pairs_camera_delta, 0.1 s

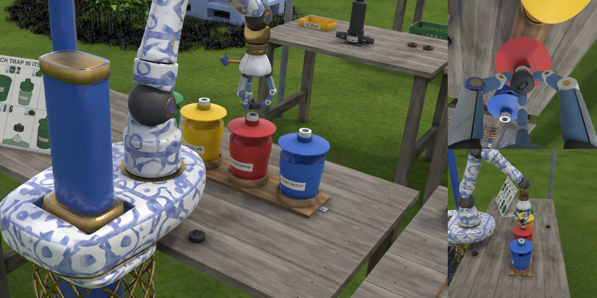R 84 -134 1667, -3 90 44, 72 -28 63, 41, tips 0 -28 146, 25 14 146, -24 14 146. Base. Camera 875, 4 -90 -44

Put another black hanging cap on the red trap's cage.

position x=+0 y=+0 z=+0 grip=-15 thumb thumb_x=+0 thumb_y=+2 thumb_z=-1 index index_x=-4 index_y=-2 index_z=-2 middle middle_x=+5 middle_y=-3 middle_z=-2 | base forward=+0 left=+0 turn_left=+0.0
